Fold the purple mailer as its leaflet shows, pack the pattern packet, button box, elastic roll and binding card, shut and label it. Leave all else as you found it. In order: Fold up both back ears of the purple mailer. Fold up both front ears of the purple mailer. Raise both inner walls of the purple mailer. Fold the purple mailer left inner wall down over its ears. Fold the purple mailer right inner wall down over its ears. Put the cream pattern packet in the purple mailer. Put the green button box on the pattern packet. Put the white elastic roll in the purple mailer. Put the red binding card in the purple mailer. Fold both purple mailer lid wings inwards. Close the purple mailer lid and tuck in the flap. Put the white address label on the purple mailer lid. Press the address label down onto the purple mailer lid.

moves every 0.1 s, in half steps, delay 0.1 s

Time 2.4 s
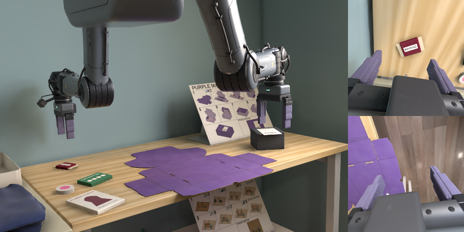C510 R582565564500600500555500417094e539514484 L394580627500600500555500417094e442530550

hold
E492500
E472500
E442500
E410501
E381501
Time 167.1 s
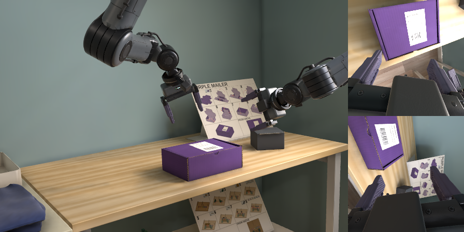C510 R565558578448543574476409535094e665491523 L512556577527591532593467514094e464494484

done
